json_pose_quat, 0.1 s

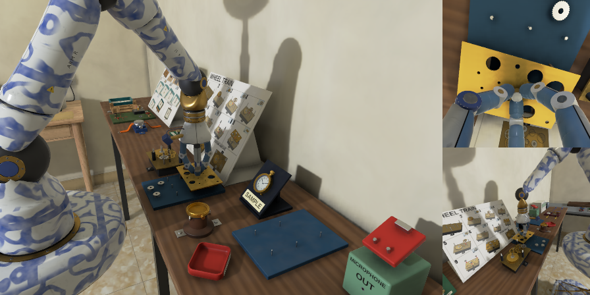R 455 131 911, 0 -1 -100, 27 96 -1, 8, tips 0 -11 147, 11 7 147, -10 6 146. Base. Camera 189 -604 1303, 39 84 -38, 90 -43 -1
{"arm": {"position": [0.455, 0.131, 0.911], "rotation": [0.001, 0.136, 0.991, -0.003], "gripper": 0.008, "thumb": [0.000, -0.011, 0.147], "index": [0.011, 0.007, 0.147], "middle": [-0.010, 0.006, 0.146]}, "base": [0.000, 0.000, 0.000]}

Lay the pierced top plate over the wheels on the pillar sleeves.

{"arm": {"position": [0.455, 0.132, 0.923], "gripper": 0.005, "thumb": [0.000, 0.008, 0.136], "index": [-0.012, -0.008, 0.130], "middle": [0.011, -0.006, 0.131]}}
